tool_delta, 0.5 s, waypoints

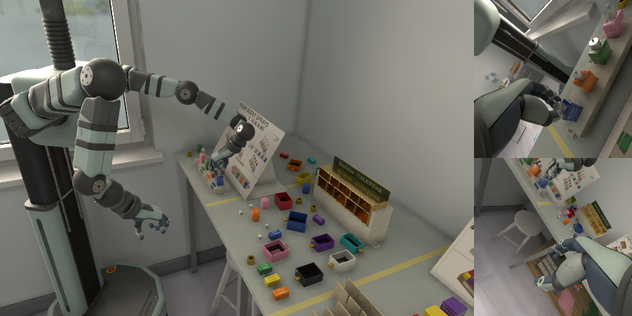R -231 608 704, 0 100 -1, 82 1 57, 48, tips 13 9 105, 20 69 105, 6 70 105, -8 33 55. L -58 625 1091, -1 100 0, 100 1 9, 12, tips 12 -27 104, 20 -52 105, 5 -51 105, -9 -36 47. Base. Camera 708, 1 46 89, 100 -2 0

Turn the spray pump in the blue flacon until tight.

R500500500500500500501t500500500i500499500m500500500r500500500 L500500499499500490504t500502500i500499500m500499500r500501501 B500500500
